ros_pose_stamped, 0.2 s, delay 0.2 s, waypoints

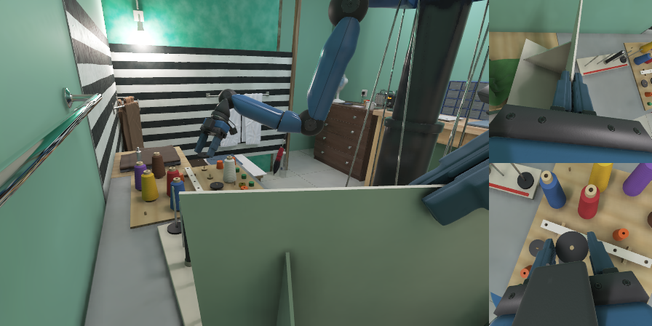R 396 -546 160, 61 5 -79, 9 -100 1, 53. L 710 133 353, 41 -60 -69, -70 -69 18, 7. Base. Camera 937 132 443, -70 -62 -36, -67 74 2
right_pose: {position: {x: 0.3959, y: -0.5456, z: 0.1601}, orientation: {x: -0.946, y: -0.042, z: -0.322, w: 0.010}}
right_gripper: {position: 0.0526}
left_pose: {position: {x: 0.7103, y: 0.1326, z: 0.3531}, orientation: {x: 0.860, y: -0.322, z: 0.324, w: 0.228}}
left_gripper: {position: 0.0070}
base: {forward: 0.0000, left: 0.0000, turn_left: 0.000}

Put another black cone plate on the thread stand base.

right_pose: {position: {x: 0.4687, y: -0.4837, z: 0.1881}, orientation: {x: -0.945, y: -0.040, z: -0.325, w: 0.010}}
right_gripper: {position: 0.0426}
left_pose: {position: {x: 0.7097, y: 0.1327, z: 0.3542}, orientation: {x: 0.859, y: -0.324, z: 0.322, w: 0.230}}
left_gripper: {position: 0.0000}
base: {forward: -0.0001, left: -0.0002, turn_left: 0.001}
